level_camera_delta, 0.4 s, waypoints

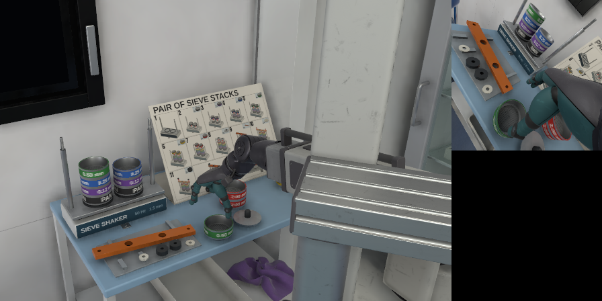R -28 734 1125, -1 100 1, -83 -1 55, 93, tips 15 -10 122, 24 103 119, 6 105 123, -9 32 78, -19 32 70. Base. Camera 814, 1 45 89, 100 -2 0

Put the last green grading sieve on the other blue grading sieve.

R524520494500499499500t500500500i500500500m500500500r500500499l500500501 B500500499
